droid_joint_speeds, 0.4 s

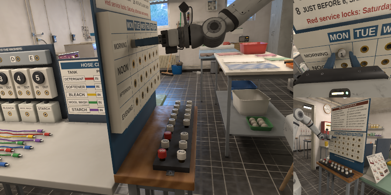R joints -30 13 111 36 -35 -26, 670 269 1226, 98 18 -6, 18 -98 -7, 44. Torso joints 462. Camera 400 917 1249, 36 -89 -28, -93 -36 -7

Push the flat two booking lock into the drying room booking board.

[0.26, -0.27, 0.17, -0.40, 0.88, 0.28, 0.60, 0.000]
